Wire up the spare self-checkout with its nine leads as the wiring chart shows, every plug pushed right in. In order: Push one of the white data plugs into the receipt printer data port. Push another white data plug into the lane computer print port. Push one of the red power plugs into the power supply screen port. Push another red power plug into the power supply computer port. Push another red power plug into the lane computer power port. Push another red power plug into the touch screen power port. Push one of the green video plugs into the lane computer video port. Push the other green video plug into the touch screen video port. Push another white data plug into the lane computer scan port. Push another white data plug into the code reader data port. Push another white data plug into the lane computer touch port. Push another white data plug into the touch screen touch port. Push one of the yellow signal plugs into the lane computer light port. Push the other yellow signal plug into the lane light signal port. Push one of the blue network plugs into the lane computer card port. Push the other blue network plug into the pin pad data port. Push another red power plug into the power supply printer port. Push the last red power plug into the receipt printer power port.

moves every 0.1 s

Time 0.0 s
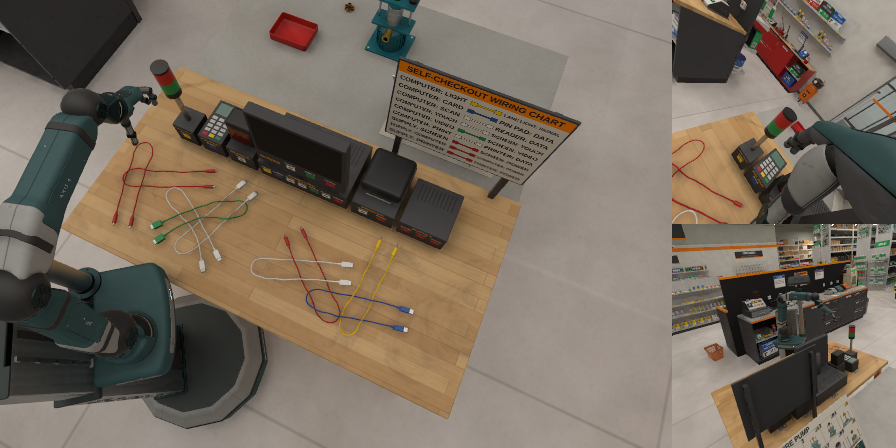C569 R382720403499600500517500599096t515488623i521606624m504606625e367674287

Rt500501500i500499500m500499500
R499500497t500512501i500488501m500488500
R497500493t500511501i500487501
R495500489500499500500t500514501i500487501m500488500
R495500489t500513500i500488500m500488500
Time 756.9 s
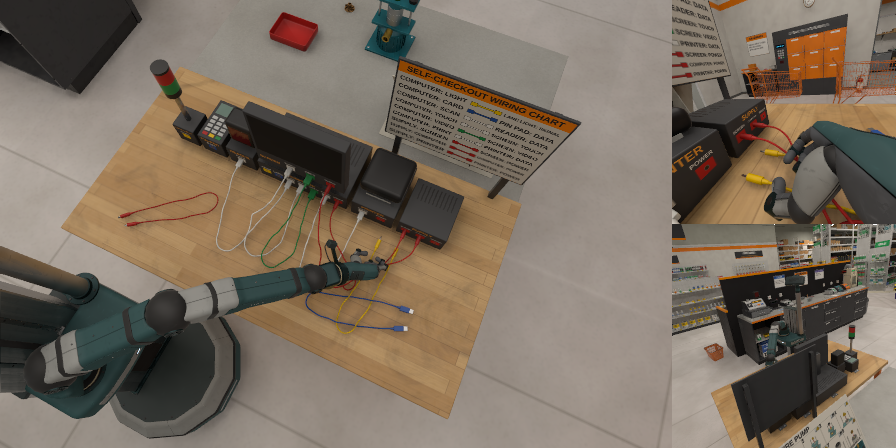C569 R530800338531567567591500458013t517527607i518566607m507544574e411730286

hold
hold
hold
R501500499
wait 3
R504503508500499500500
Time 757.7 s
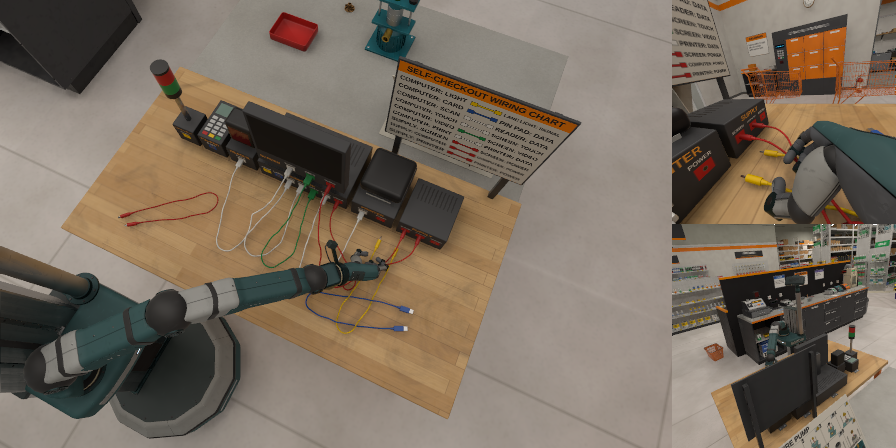C569 R530800338531567567591500458013t517527607i518566607m507544574e411730286

R508506516500498500500
R512510523500497500500
R512511524
R509514518500498499500
R504515509
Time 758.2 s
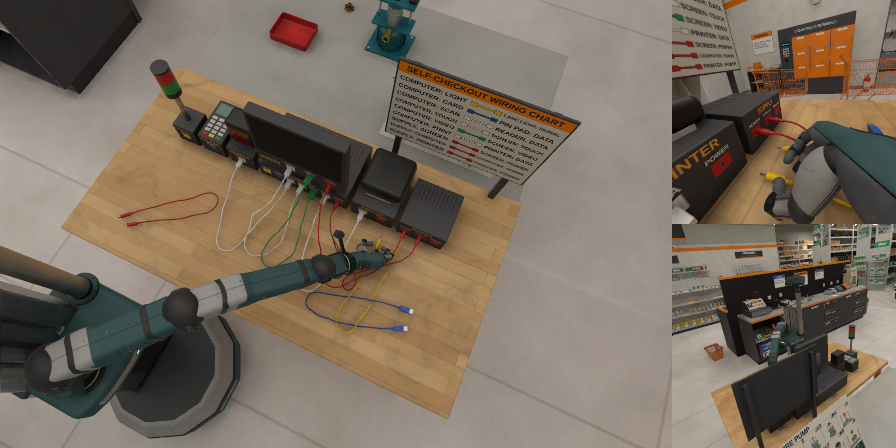C569 R535806348529567568592500461013t517527607i518566607m507544574e414746290

R501514503
R500513501
R500509500i500501501
hold
hold
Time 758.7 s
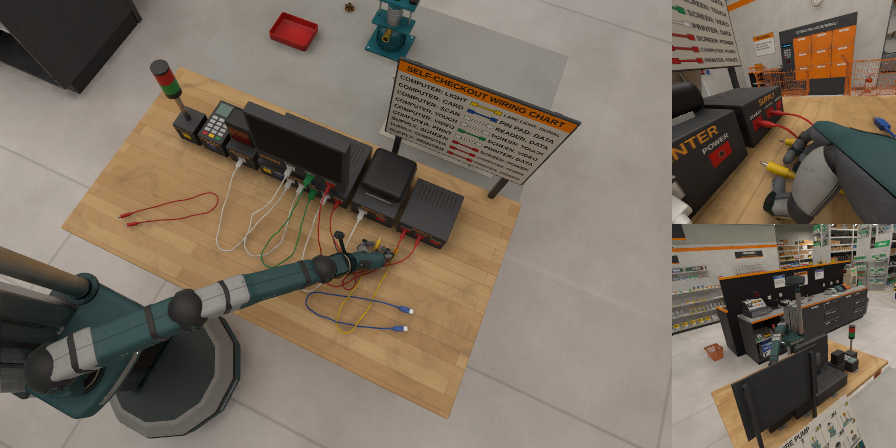C569 R535809349529567568592499462013t518527607i518566608m506544574e414751291

Rt499500500i499501500m499500500
hold
R500505500
hold
Rt499505500i500496501
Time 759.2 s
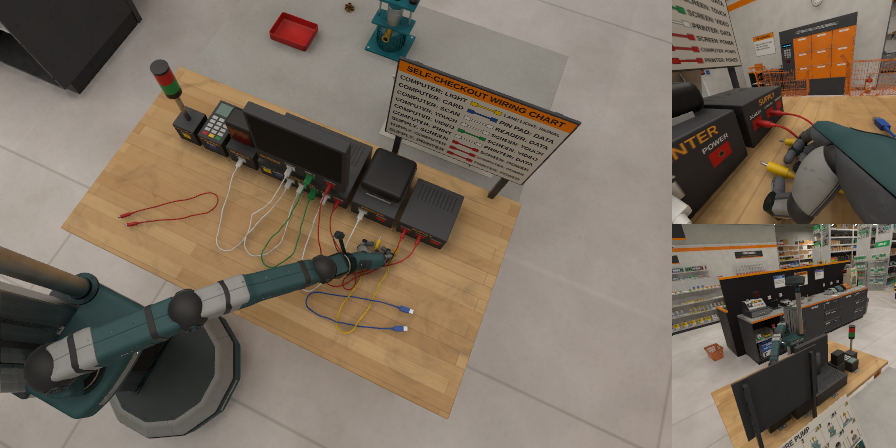C569 R535809349529567568592499462013t518527606i517566607m506544574e414751291

hold
Ri500495500m501500500
Ri501495500
Rt500502500i501495500
Rt499498500i500495500
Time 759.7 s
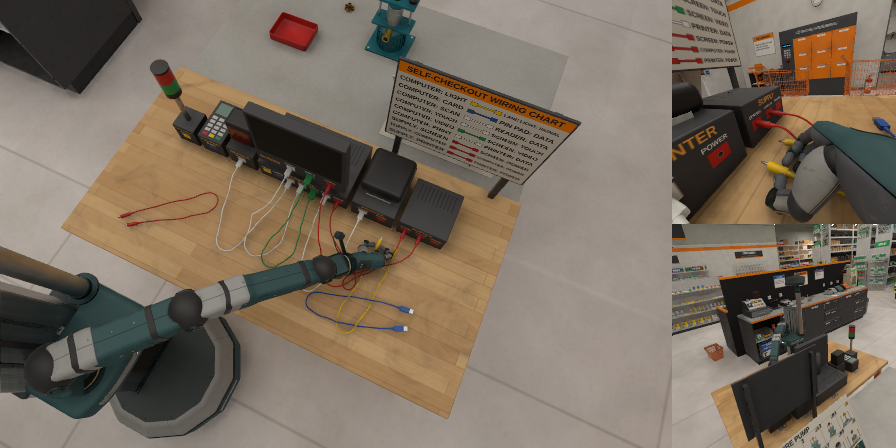C569 R535809349529567568592499462005t518532606i518561608m506544574e414751290

Rt499496500i500495500
Ri500495500
Ri500495500
Ri501495500
Ri501495500
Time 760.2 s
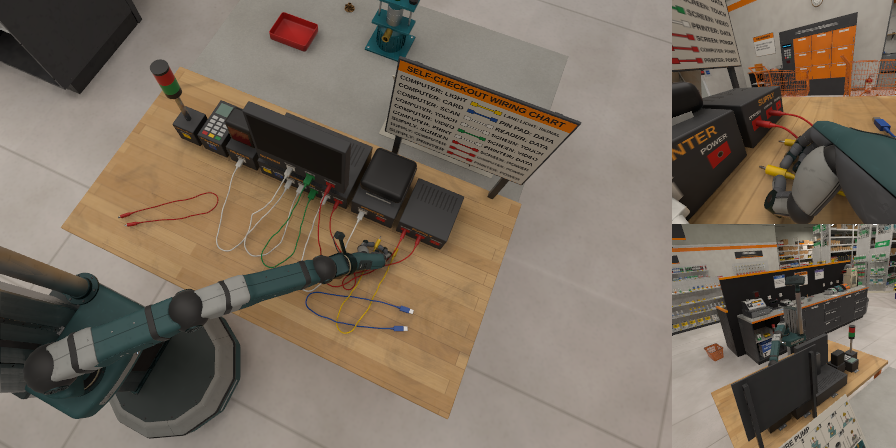C569 R535809349529567568592499462005t518529606i519554608m506544574e414751290

Rt500502500i501497499
Rt500510497i501492495m500500498
Rt501517493i503487490m500500497
Rt501518492i503484489
Rt501517491i504483488m500500497
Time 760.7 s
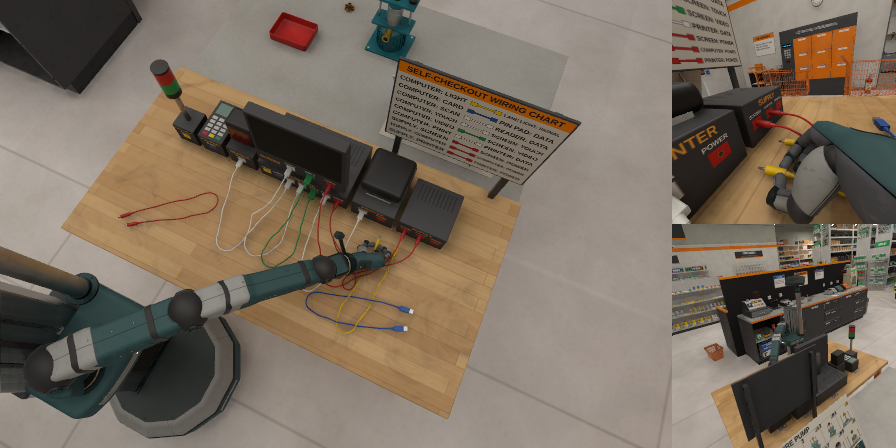C569 R535809349529567568592499462001t518532607i519553609m506544572e414751291

Rt501517490m500500497
Rt501517490i504481487m500500497
hold
R500506500500500501500m500500497
R500501500
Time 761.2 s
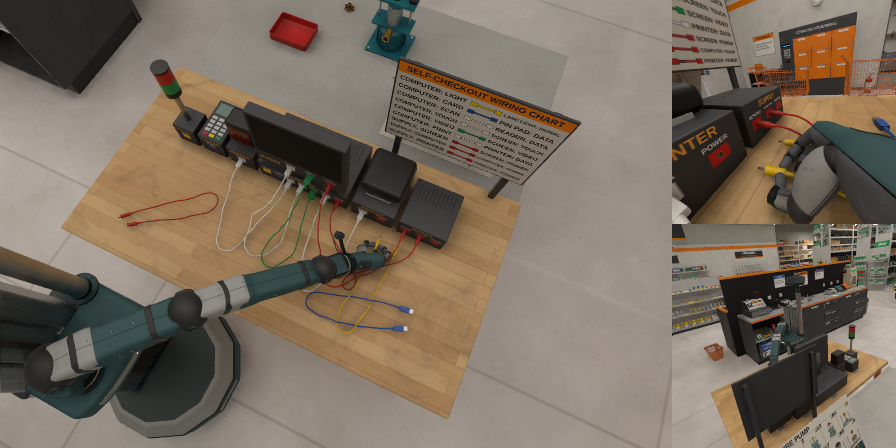C569 R535809349529567569592499462001t518533607i519554609m506544569e414751291

R500491500
R499478498503501499500t502518489i505481485m500500497
R496464494507503496500t501516490i504482486
R494461488511505494500t501512493i503485490m500500497
R493464485514506492500t501508495i503488492m500500497
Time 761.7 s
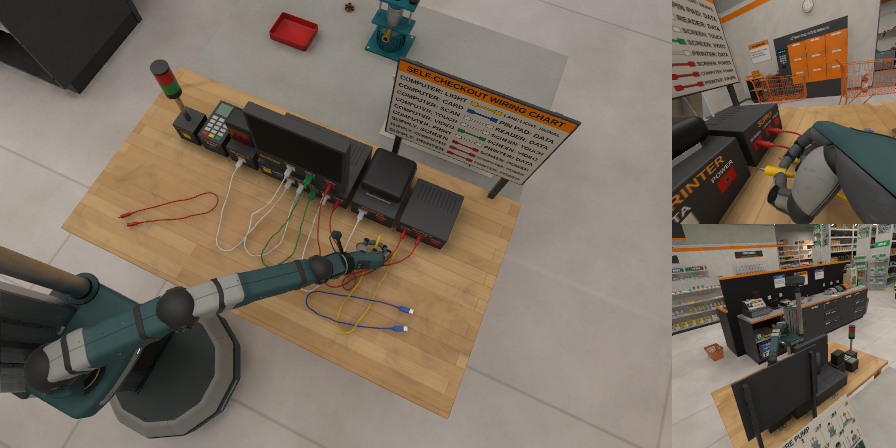C569 R534797347535559572590499457001t518533607i519554610m507545565e412737289

R492467484516507491500t501509495
R492468484516506491500t501511494i503486491
R492468484516505490500t501513492i504485489
R493469484517505490500t501515491i504483488
R492468484517504490500t501516490i504482486
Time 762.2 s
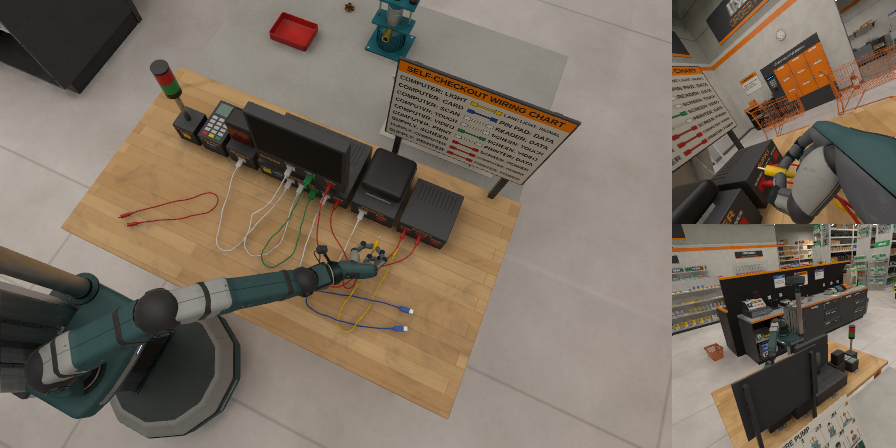C569 R531779338551529581585497447001t518533607i519554610m507545562e408722285

R492467484517504490500t502518489i505480485
R493465484517503490500
R493462484517502490500
R493458484517502490500
R492453484517501490500
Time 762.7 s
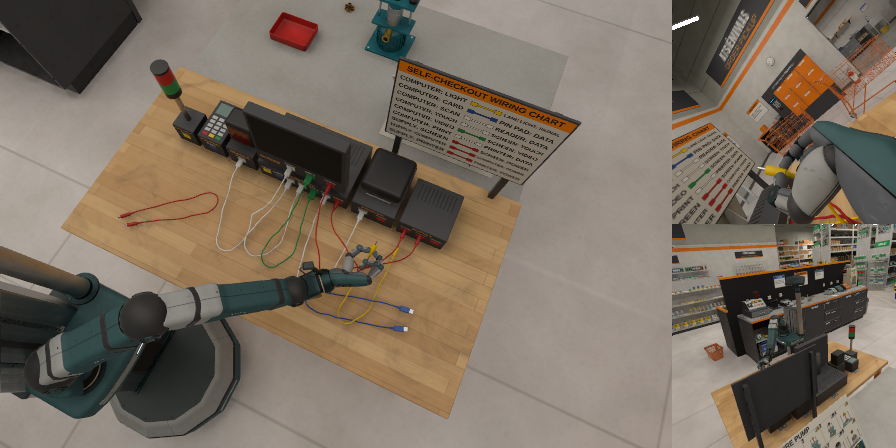C569 R527759330557495582582499443001t518533607i519554610m507545562e405714281

R493451484516500490500
R493448485515500491500t501516490i504482486
R494446487513499492500t502515491i504483488
R495445489510499493500t501510494i503487491m500501499
R496446490508499494500t501509495i503488492
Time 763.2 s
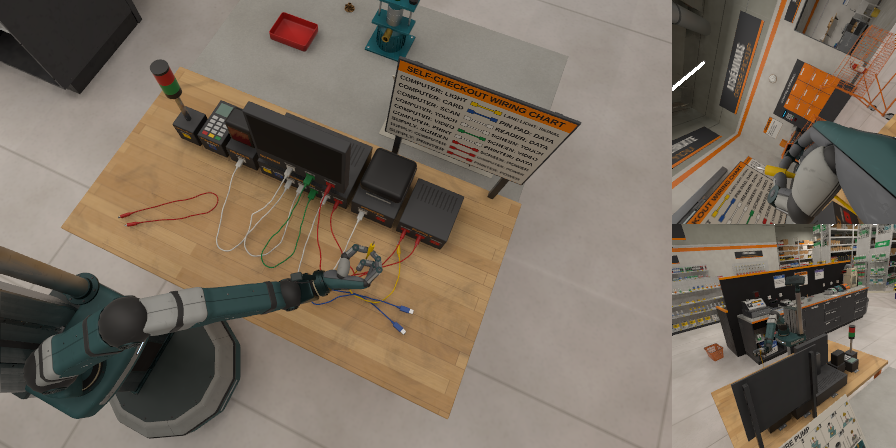C569 R524731323554467577582501443001t518533607i519554610m507545562e400706278

R496445490507499495500
R497444492506500496500m500500501
R497443493504500497500
R497443494503500497500
R497443494503500497500
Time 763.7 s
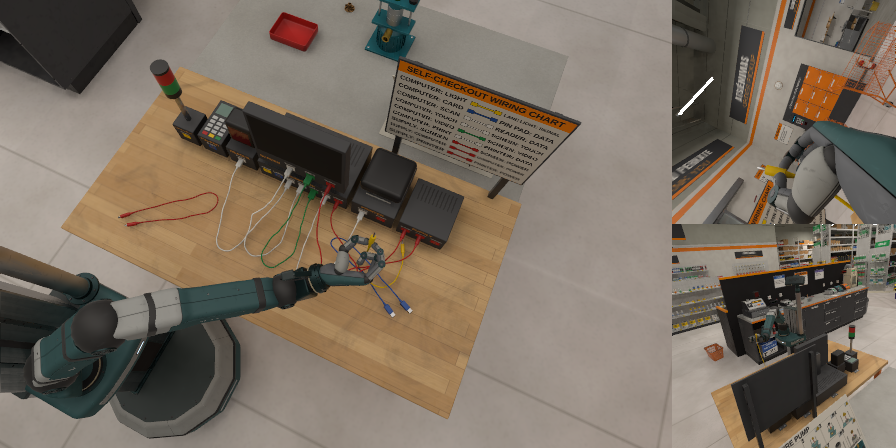C569 R522702319551457574583501444001t518533607i519554610m507545562e392697275

R498443494503500498500
R498444494503500498500
R497443494503500498500t501511494i503486491
R497443494503500498500t501513492i503485489
R497443493503500498500t501515491i504483488
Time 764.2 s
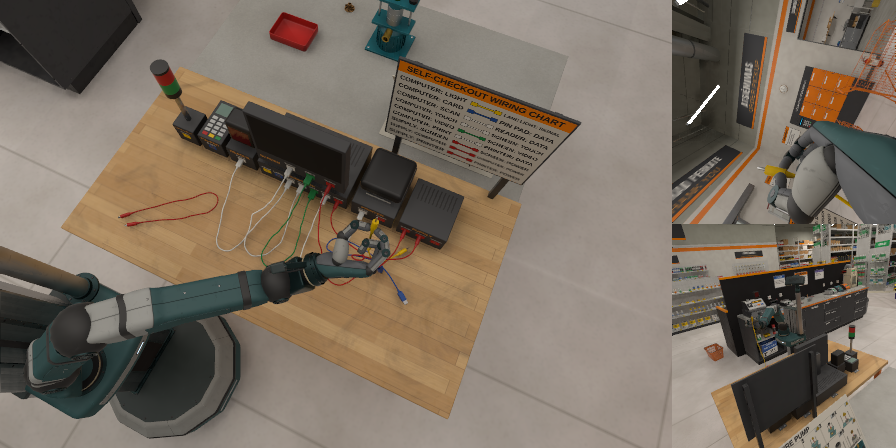C569 R521672316549451572583501444001t518533607i519554610m507545563e387692273

R497444493503500498500t502516490i504482486
R498444493503500498500t502518489i504480485
R498443493503500498500
R498445493503500497500
R497447493503500497500
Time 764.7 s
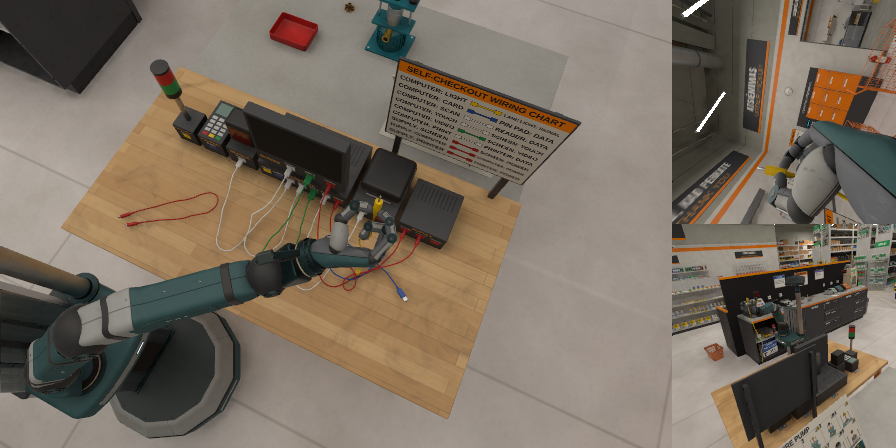C569 R519642313546445570583500445001t518533607i519554610m507545563e389693273

R498456494503500498500
R499467495
R500481497
R500491498
Rt502516490i504482486
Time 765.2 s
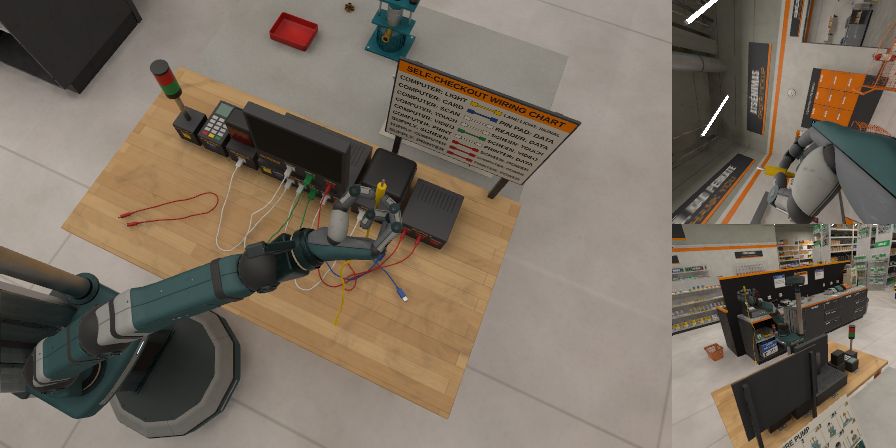C569 R519628311545443568584500445001t518533607i519554610m507545563e395700274

Rt501512493i503485490m500500499
Rt500508495i502488492
hold
hold
Rt501509495m500500501
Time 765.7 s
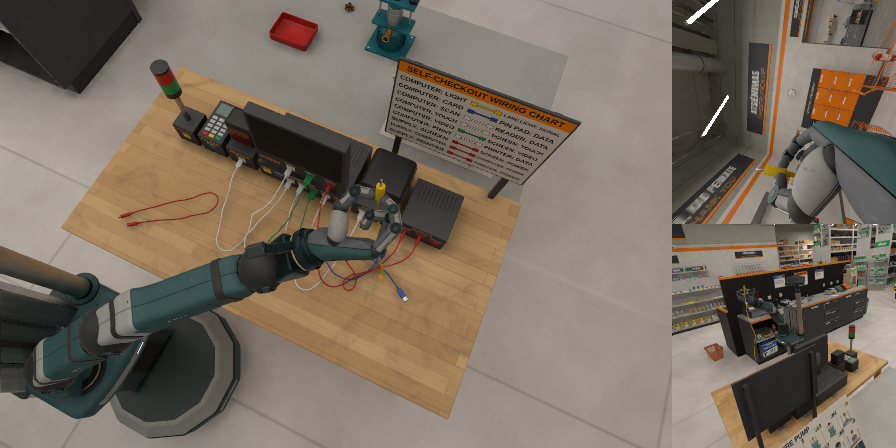C569 R519628311545442568584500445001t517533607i520554610m507545562e395700274

hold
hold
hold
hold
hold
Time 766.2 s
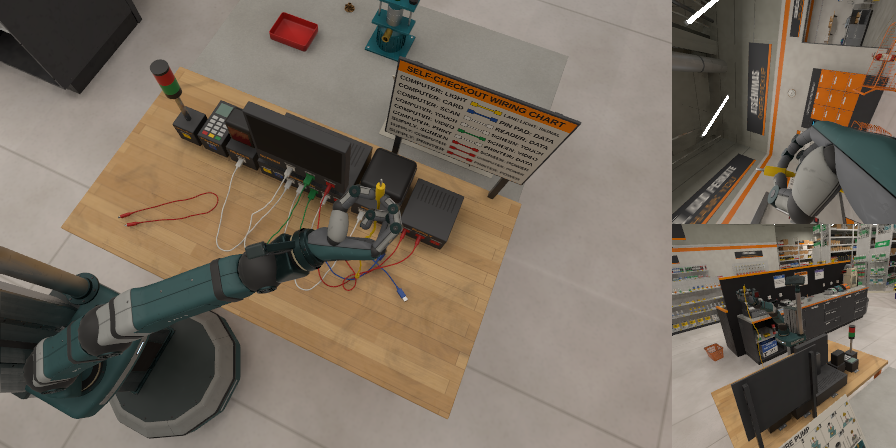C569 R519628311545442568584500445001t517533607i521554610m507545563e395700274

hold
hold
hold
hold
hold
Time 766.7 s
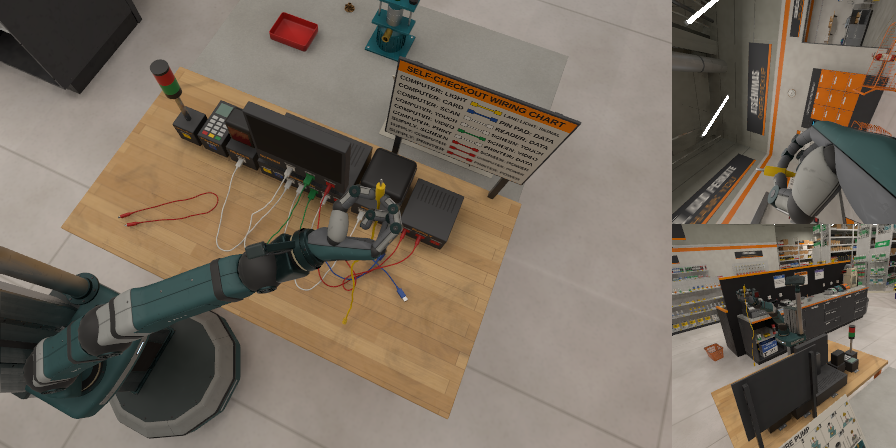C569 R519628311545442568584500445001t517533607i521554610m507545563e395700274

hold
hold
hold
hold
hold
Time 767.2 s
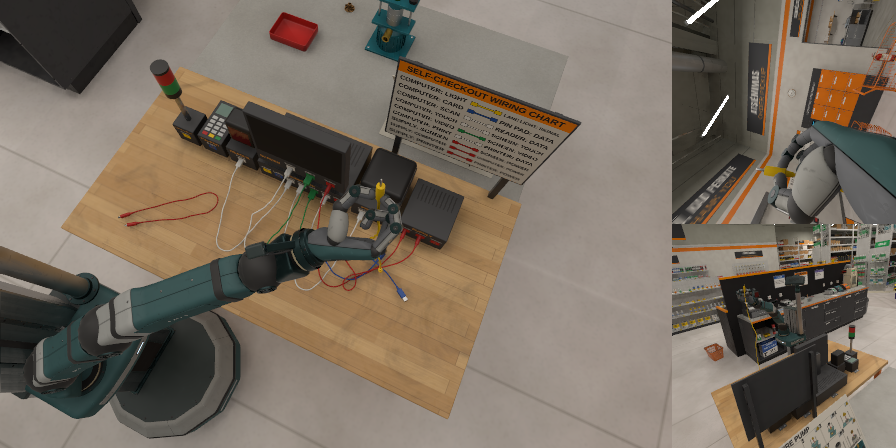C569 R519628311545442568584500445001t517533607i521554610m507545563e395700274

hold
hold
Rt503509495
hold
hold
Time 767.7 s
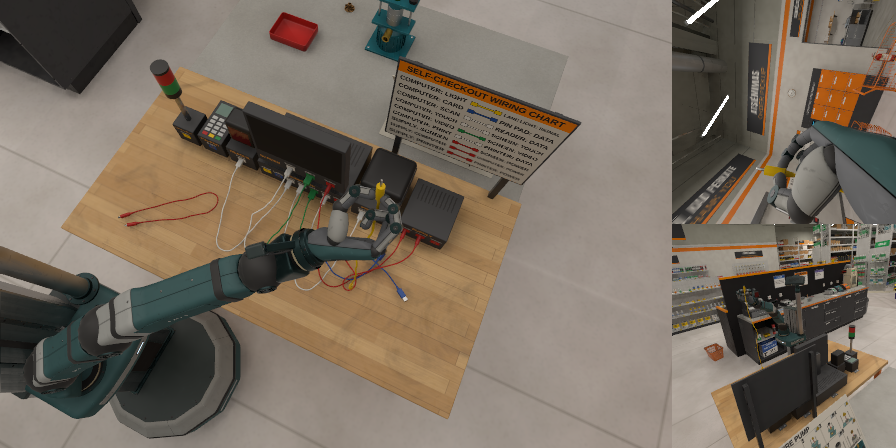C569 R519628311545442568584500445001t518533607i521554610m507545563e395700274

hold
hold
hold
hold
hold
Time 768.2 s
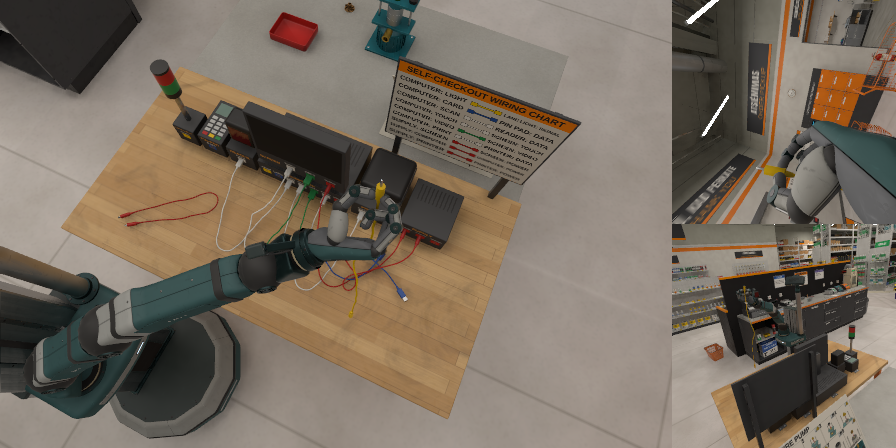C569 R519628311545442568584500445001t518533607i521554610m507545563e395700274

hold
hold
hold
hold
hold
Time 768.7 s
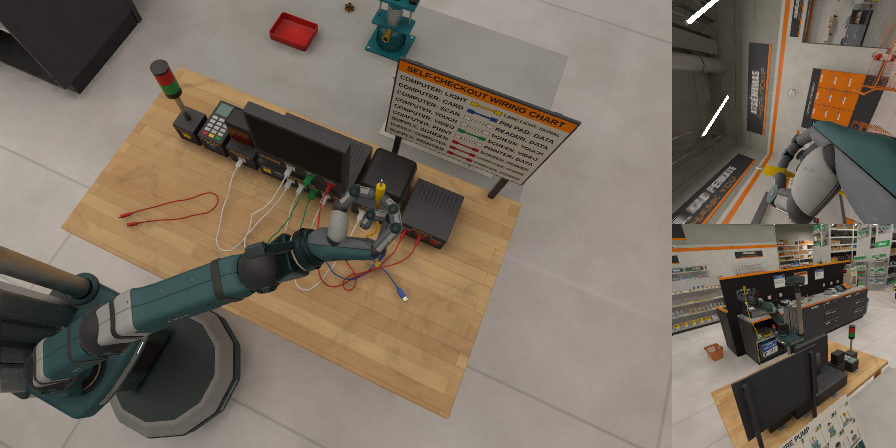C569 R519628311545442568584500445001t518533607i521554610m507545563e395700274

hold
hold
hold
hold
hold
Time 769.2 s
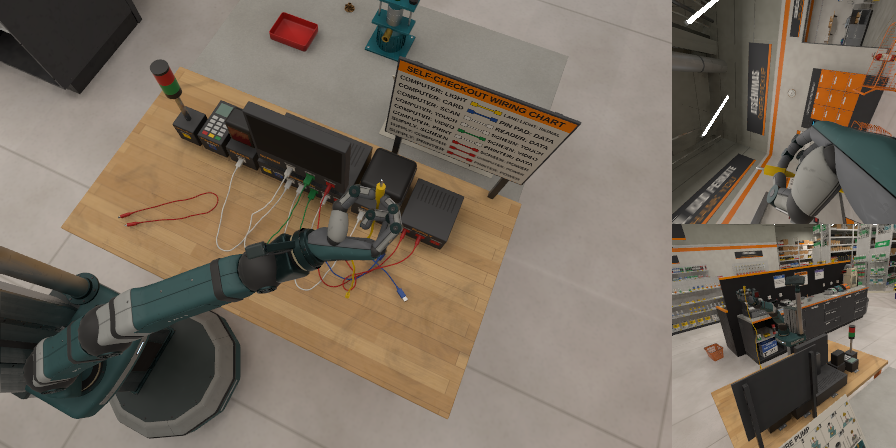C569 R519628311545442568584500445001t518533607i521554610m507545563e395700274

hold
hold
hold
hold
hold
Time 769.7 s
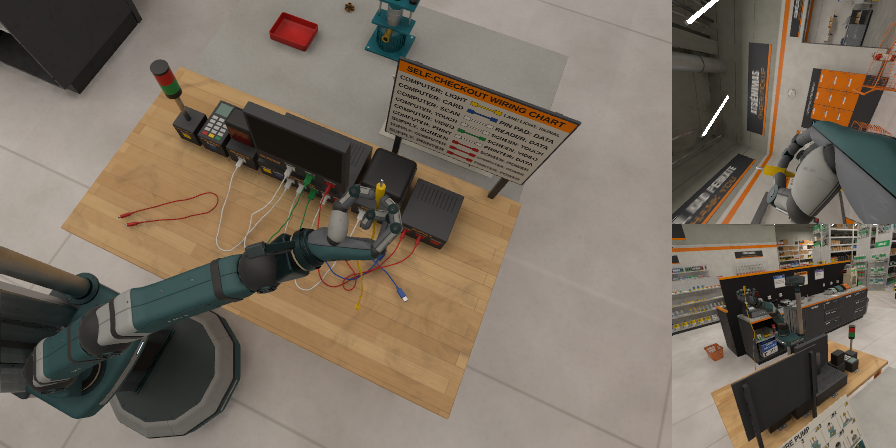C569 R519628311545442568584500445001t518533607i521554610m507545563e395700274

hold
hold
hold
hold
hold
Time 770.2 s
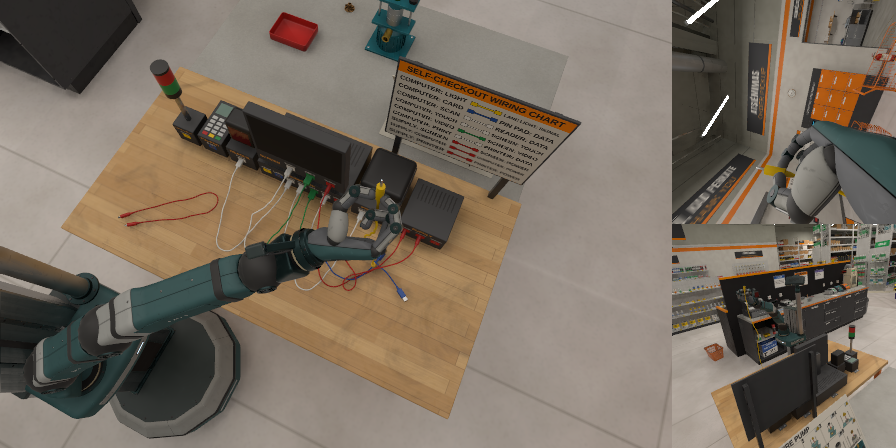C569 R519628311545442568584500445001t518533607i521554610m507545563e395700274

hold
hold
hold
hold
hold
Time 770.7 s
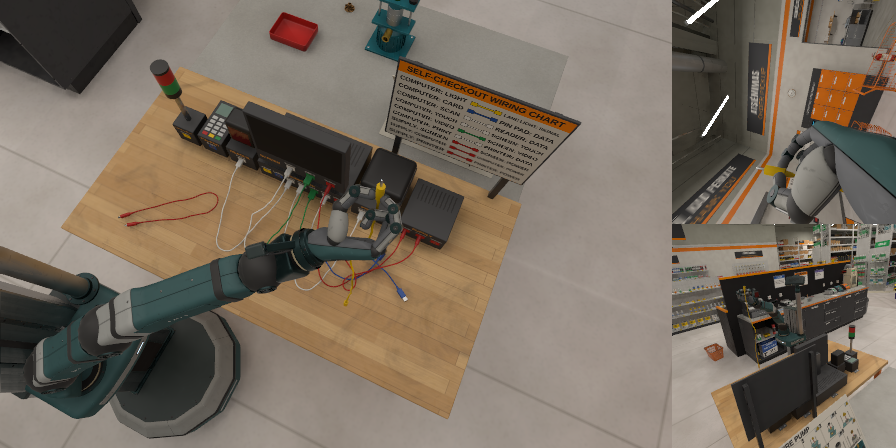C569 R519628311545442568584500445001t518533607i521554610m507545563e395700274

hold
hold
hold
hold
hold
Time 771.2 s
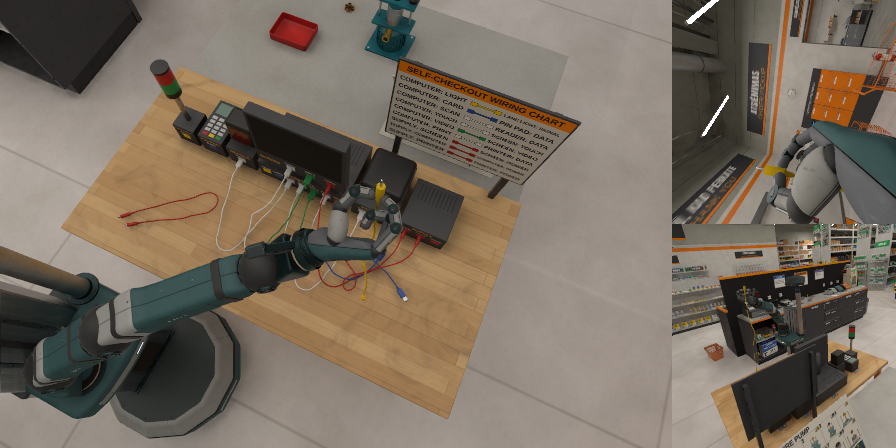C569 R519628311545442568584500445001t518533607i521554610m507545563e395700274

hold
hold
hold
hold
hold
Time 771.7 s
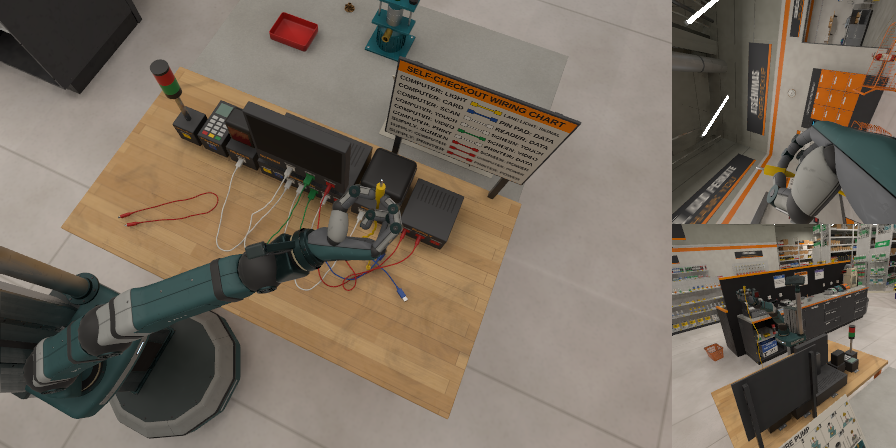C569 R519628311545442568584500445001t518533607i521554610m507545563e395700274

hold
hold
hold
hold
hold
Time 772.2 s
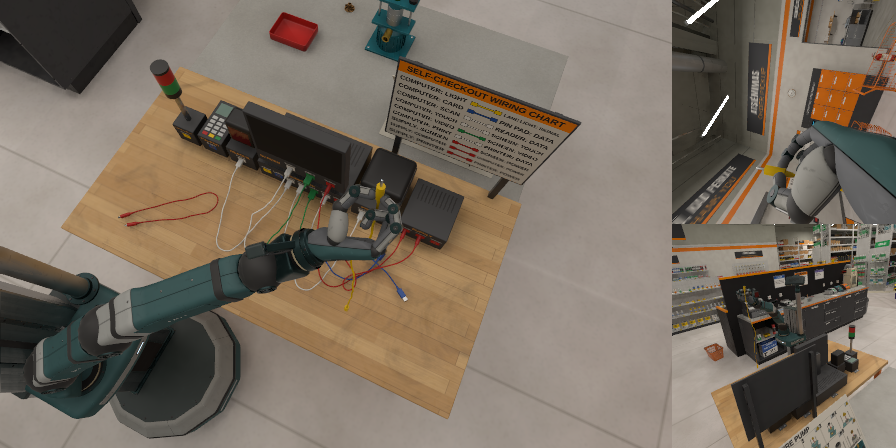C569 R519628311545442568584500445001t518533607i521554610m507545563e395700274

hold
hold
hold
hold
hold
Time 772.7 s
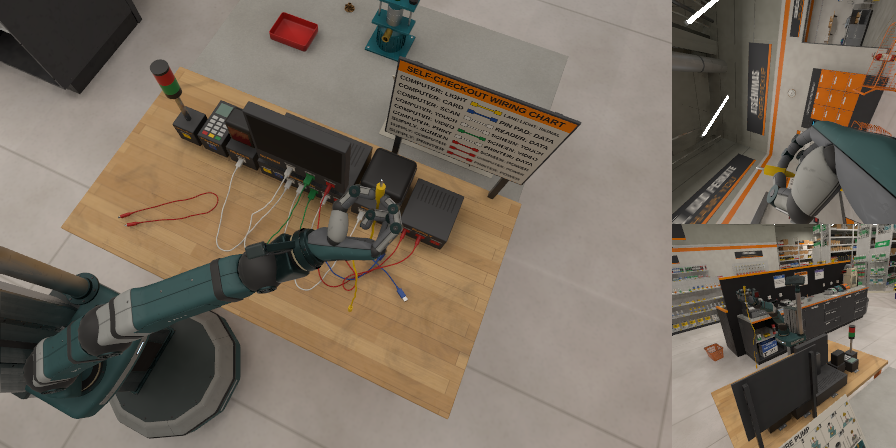C569 R519628311545442568584500445001t518533607i521554610m507545563e395700274

hold
hold
hold
hold
hold
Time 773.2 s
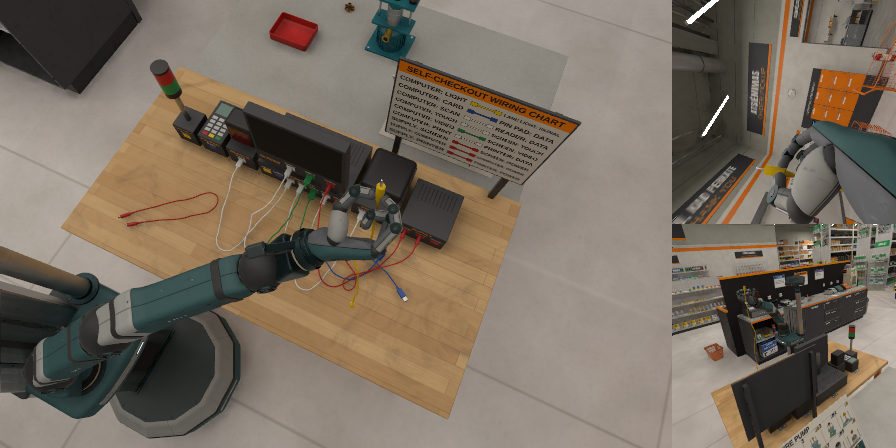C569 R519628311545442568584500445001t518533607i521554610m507545563e395700274

hold
hold
hold
hold
hold
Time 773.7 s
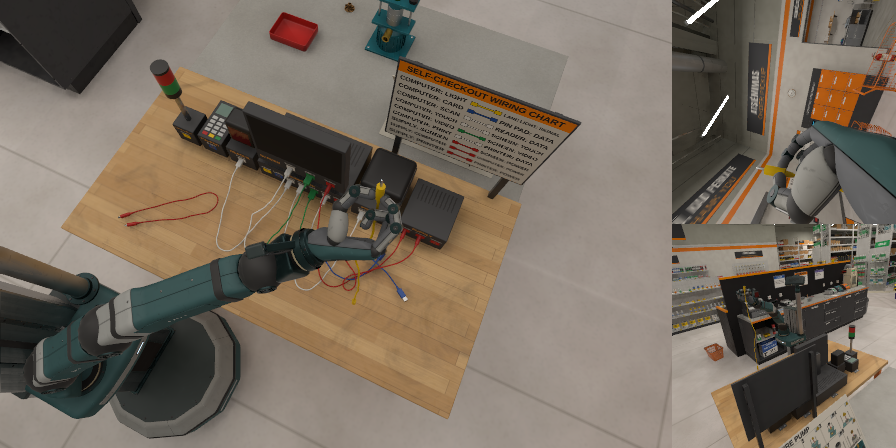C569 R519628311545442568584500445001t518533607i521554610m507545563e395700274

hold
hold
hold
hold
hold
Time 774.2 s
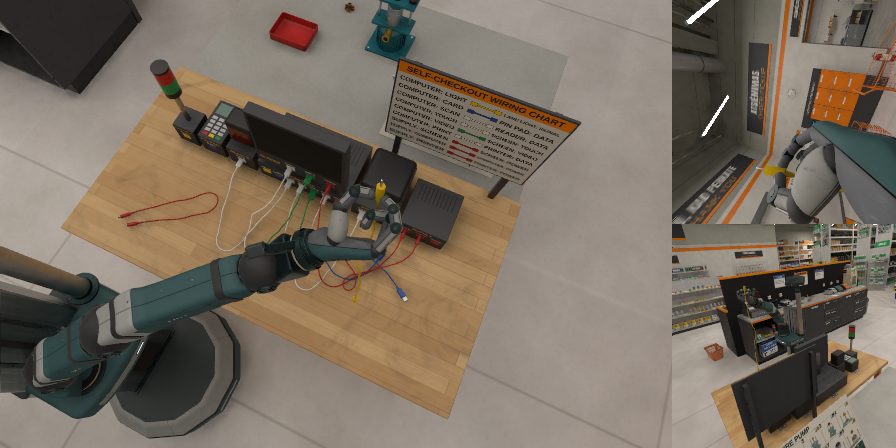C569 R519628311545442568584500445001t518533607i521554610m507545563e395700274

hold
hold
hold
hold
hold
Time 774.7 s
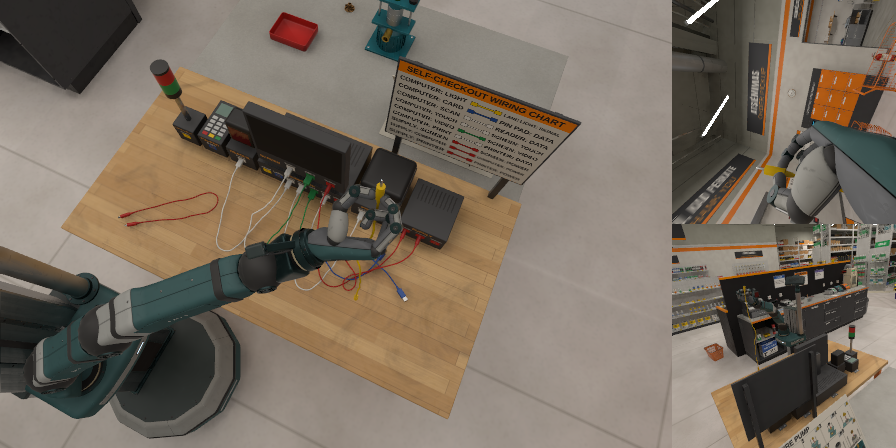C569 R519628311545442568584500445001t518533607i521554610m507545563e395700274

hold
hold
hold
hold
hold
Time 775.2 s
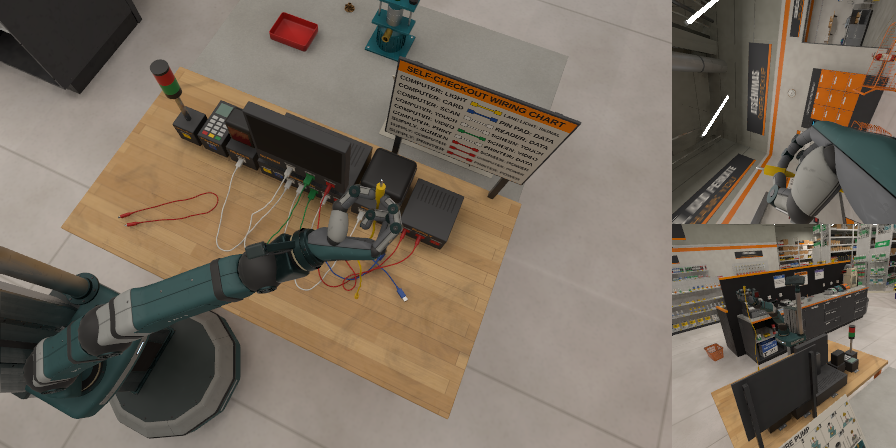C569 R519628311545442568584500445001t518533607i521554610m507545563e395700274

hold
hold
hold
hold
hold
